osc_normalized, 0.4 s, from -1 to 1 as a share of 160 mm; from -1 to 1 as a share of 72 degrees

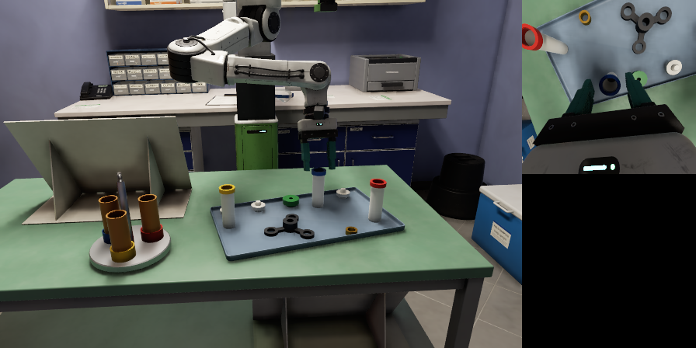R 717 126 122, 33 2 -94, 5 -100 0, 57. Base. Camera 1651 -84 470, -93 5 -36, 7 100 -2

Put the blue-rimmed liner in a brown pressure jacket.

[0.003, -0.002, -0.020, 0.000, 0.000, 0.000, 0.33, 0.000, 0.000, 0.000]
